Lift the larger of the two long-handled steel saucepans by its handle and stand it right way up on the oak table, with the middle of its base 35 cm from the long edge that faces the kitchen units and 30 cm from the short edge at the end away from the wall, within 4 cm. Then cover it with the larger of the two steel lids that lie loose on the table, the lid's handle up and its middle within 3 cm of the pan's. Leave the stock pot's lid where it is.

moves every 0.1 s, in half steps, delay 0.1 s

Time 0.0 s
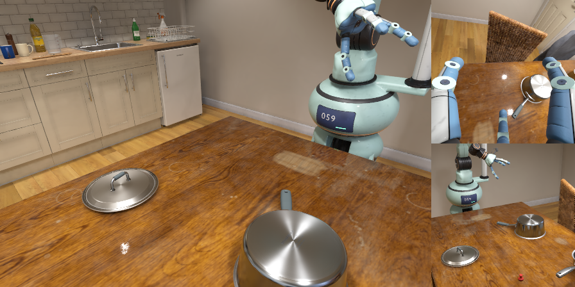C526 R592525412531559426405518475142t500418647i571541647m429541647e619432507

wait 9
R498502500t500501500i499500500m501500500
R488516500501506496500t500512500i490494500m510494500
R475536497503514490500
R457560493504526481500t500510499i491495499m509495499
R443580493507538473500t500507499i491495499m509495499
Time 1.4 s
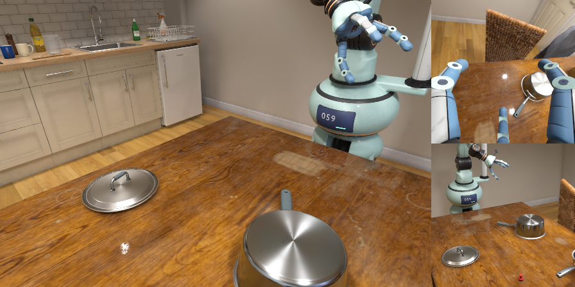C526 R588531412528559424404523482125t500429647i561535647m439535647e613433501

R434596492509552463500t500506500i490495500m510495500
R430604491510562454500t500505500i490494500m510494500
R426610491514572448500t500506500i489494500m511494500
R426610489515578444500t500507500i490494500m510494500
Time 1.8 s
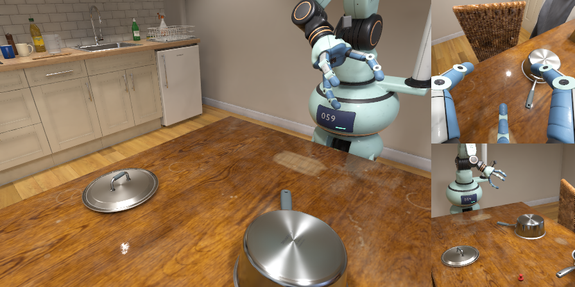C526 R574552410514558420417551522103t500437647i550529647m450529647e596441487

R430608487515578444500t500508500i490494499m510494499
R432610484513576446500t500509500i490494495m510494495
R431612479514574450500t500509500i490494492m510494492
R436610476512566454500t500509500i494497494m506497494
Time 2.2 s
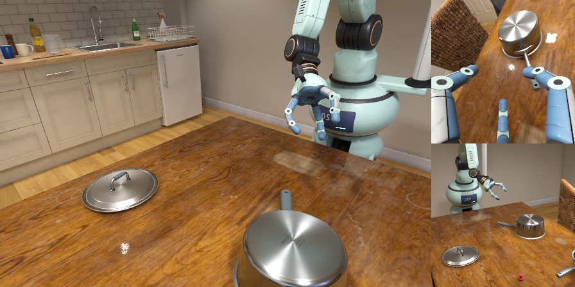C526 R558576407496565424468571563075t500448646i536521643m464521643e582455473

R446604473511556460500t500512495i497498497m502498497
R458592471508542471500t500510493i500500499
R472572471504526483500t500507500i492495497m508495497
R485548476501512494500t500499501i500500499m500500499
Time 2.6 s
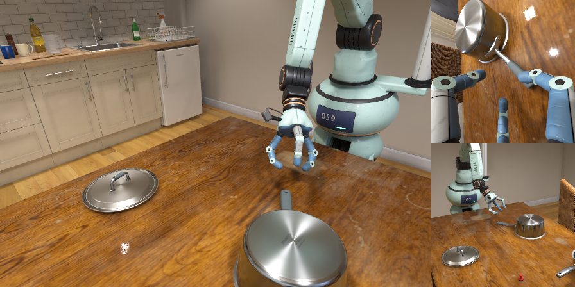C526 R547598402488573432512569572059t500461641i532518639m468518639e573470462

R494526487t500503498i498499499m502499499
Rt500510494i492495497m508496497
Rt500502496i503501501m498502501
hold
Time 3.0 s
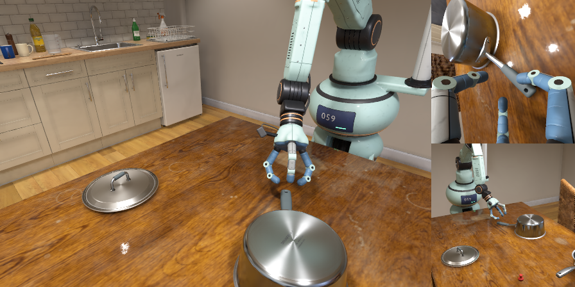C526 R546602400487573433515568571049t500465640i527516637m472516637e572473460

R499502496t500497498i504503499m496502499
R497512488t500500499i499500499m501499499
R496526480t500507497i491495496m508495496
R497532476t500501499i499500500m500500499
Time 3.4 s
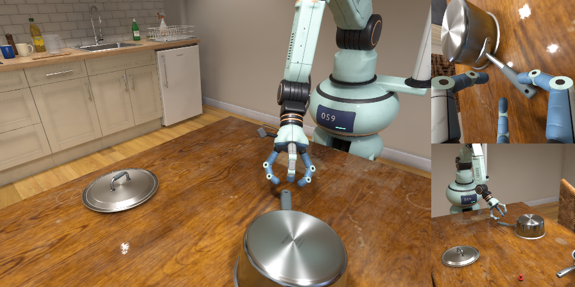C526 R545603399486573433515568571053t500465637i530517637m471517637e572474459

R497532474t500504498i496497498m504498498
R495536474t500498499i502501498m498501498
R495540476t500502497i500500497m501500498
R496536482t500501498
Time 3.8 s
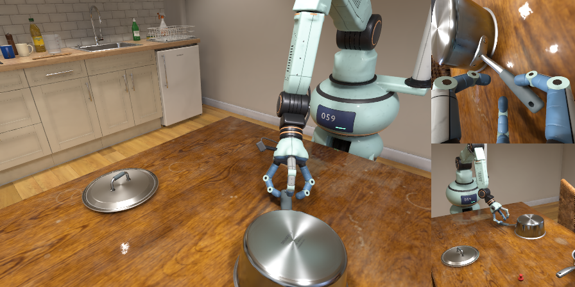C526 R544611393486573433515568572044t500468635i525514634m474515634e571482455

R498530488t500504498i499499499m502499499
R499524492t500502499i494497497m506496497
R499520494t500502500i499499500m501499500
R499516496i500501501
